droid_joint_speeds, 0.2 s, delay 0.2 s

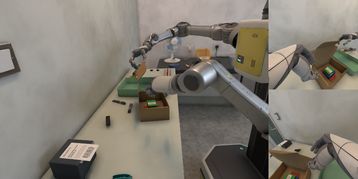R joints 73 75 -78 94 -61 23 -148, 686 -179 1014, 0 73 -68, 100 1 2, 36, tips 14 24 134, 25 77 135, 6 77 135, -11 78 131. L joints 24 49 -7 124 76 -63 42, 597 198 977, -5 -71 -70, -95 25 -18, 36, tips 14 -25 134, 25 -77 135, 7 -77 135, -11 -77 131. Torso joints 643. Base. Camera 678 844 1257, 5 -93 -38, -100 -2 -9

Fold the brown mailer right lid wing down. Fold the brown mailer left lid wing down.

[0.00, 0.01, -0.01, 0.02, -0.01, -0.01, 0.01, 0.65, 0.000, 0.000, 0.000, 0.000, 0.000, 0.000, 0.000, 0.000, 0.000, 0.000, 0.000, 0.000, 0.38, -0.18, -0.22, -0.44, -0.29, -0.06, 0.43, 0.65, 0.000, 0.000, 0.000, 0.000, 0.000, 0.000, 0.000, 0.000, 0.000, 0.000, 0.000, 0.000, -0.001, 0.000, 0.000, 0.00]
